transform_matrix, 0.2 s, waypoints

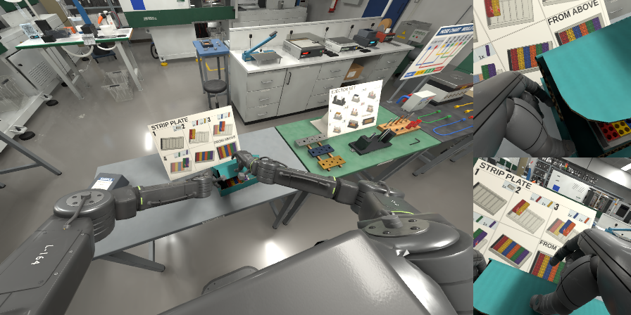R 522 -153 183, 35 35 -87, 93 -6 36, 29, tips 13 11 105, 13 68 105, 5 36 63, -8 34 55, -18 32 50. L 530 -64 77, 4 -38 -92, -99 -12 1, 33, tips 13 -8 104, 13 -71 105, 5 -36 62, -8 -34 55, -18 -33 50. Base. Head -19 50. Camera 121 -25 729, 61 -21 -77, -33 -95 0
right matrix: -0.074 0.933 0.353 0.522 0.935 -0.059 0.351 -0.153 0.348 0.356 -0.867 0.183; gripper: 0.029; thumb: 0.013 0.011 0.105; index: 0.013 0.068 0.105; middle: 0.005 0.036 0.063; ring: -0.008 0.034 0.055; little: -0.018 0.032 0.050
left matrix: 0.120 -0.992 0.038 0.530 -0.916 -0.125 -0.382 -0.064 0.384 0.011 -0.923 0.077; gripper: 0.033; thumb: 0.013 -0.008 0.104; index: 0.013 -0.071 0.105; middle: 0.005 -0.036 0.062; ring: -0.008 -0.034 0.055; little: -0.018 -0.033 0.050
base: 0.000 0.000 0.000
head: -0.332 0.874

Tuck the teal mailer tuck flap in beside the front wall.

right matrix: -0.074 0.926 0.370 0.523 0.935 -0.065 0.350 -0.154 0.348 0.371 -0.861 0.139
left matrix: 0.109 -0.993 0.048 0.529 -0.920 -0.119 -0.373 -0.064 0.376 -0.003 -0.926 0.064; gripper: 0.032; thumb: -0.002 -0.009 0.103; index: 0.014 -0.072 0.105; little: -0.018 -0.033 0.049
head: -0.318 0.874
